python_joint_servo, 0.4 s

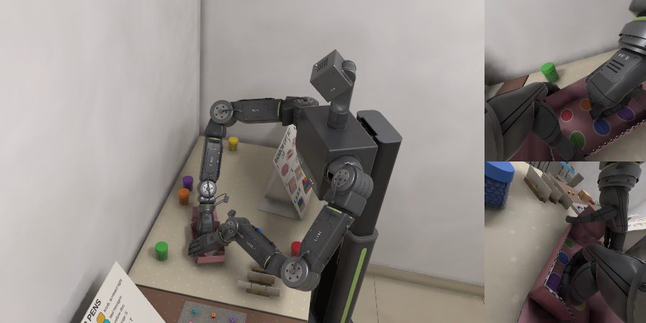R joints 82 28 -138 89 -27 8 98, 440 -80 -4, 0 1 -100, 16 99 1, 0, tips 15 34 87, 16 44 87, 5 36 59, -8 34 53, -18 33 48. L joints 36 29 -73 102 16 -57 78, 460 -5 37, -6 -34 -94, -100 8 4, 81, tips 14 30 91, 18 -103 95, 4 -102 97, -11 -108 90, -24 -99 77. Torso joints 779. Base. Camera 696 1204 1335, -22 -78 -59, -97 23 6
right.servo_j([1.437, 0.490, -2.400, 1.557, -0.477, 0.132, 1.714])
right.gripper.move(0.000)
right.move_thumb(0.015, 0.034, 0.087)
right.move_index(0.016, 0.044, 0.087)
right.move_middle(0.005, 0.036, 0.059)
right.move_ring(-0.008, 0.034, 0.053)
right.move_little(-0.018, 0.033, 0.048)
left.servo_j([0.628, 0.500, -1.267, 1.782, 0.276, -1.001, 1.364])
left.gripper.move(0.081)
left.move_thumb(0.014, 0.030, 0.091)
left.move_index(0.018, -0.103, 0.095)
left.move_middle(0.004, -0.102, 0.097)
left.move_ring(-0.011, -0.108, 0.090)
left.move_little(-0.024, -0.099, 0.077)
torso.move(0.779)
base.move(0.000, 0.000, 0.000)

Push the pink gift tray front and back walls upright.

right.servo_j([1.427, 0.489, -2.400, 1.549, -0.479, 0.132, 1.710])
right.move_thumb(0.015, 0.032, 0.090)
right.move_index(0.015, 0.047, 0.091)
right.move_middle(0.005, 0.036, 0.060)
right.move_ring(-0.008, 0.034, 0.052)
right.move_little(-0.017, 0.033, 0.048)
left.servo_j([0.617, 0.510, -1.264, 1.806, 0.247, -1.007, 1.374])
left.move_thumb(0.013, 0.024, 0.095)
left.move_index(0.017, -0.101, 0.096)
left.move_middle(0.004, -0.102, 0.096)
left.move_ring(-0.010, -0.108, 0.090)
left.move_little(-0.024, -0.096, 0.079)
